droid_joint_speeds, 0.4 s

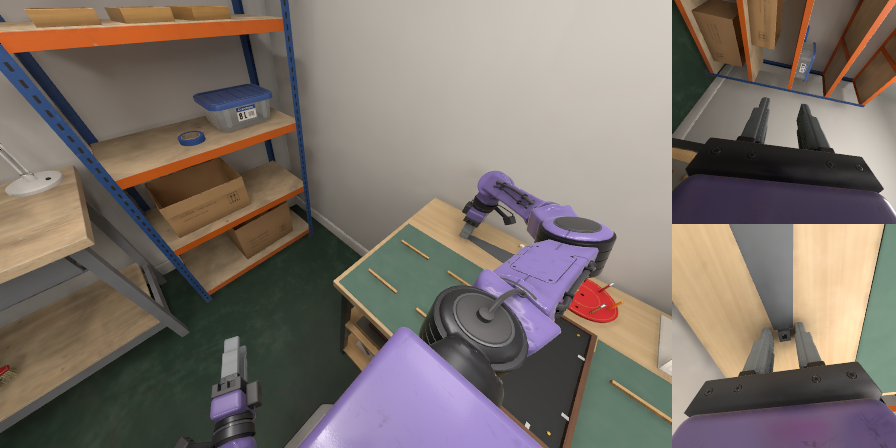R joints 87 107 72 58 -52 -87 -26, 193 -799 13, 1 1 -100, -1 100 1, 32. L joints 59 38 63 137 -78 101 158, 368 0 90, 90 -42 -8, 7 -3 100, 40. Torso joints 708. Base. Head -43 45. Camera 110 -56 624, 52 -48 -71, -68 -73 0

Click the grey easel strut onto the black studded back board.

[-0.01, 0.00, 0.01, 0.01, -0.03, 0.00, 0.02, 0.99, 0.00, 0.00, 0.00, 0.00, 0.00, 0.00, 0.00, 0.57, 0.000, 0.000, 0.000, 0.000, 0.00, 0.00]
